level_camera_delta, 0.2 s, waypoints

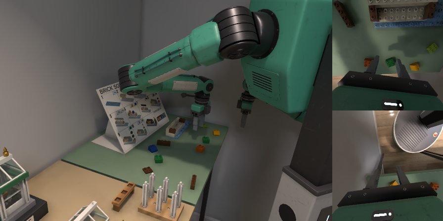R 428 518 1161, 0 100 -1, -30 -1 -95, 50. L 196 528 1109, 0 100 -1, 58 0 81, 50. Base. Camera 608, 3 38 92, 100 -7 0

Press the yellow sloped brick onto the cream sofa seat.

R556504485500529499500 L558507540501554499500 B500500500
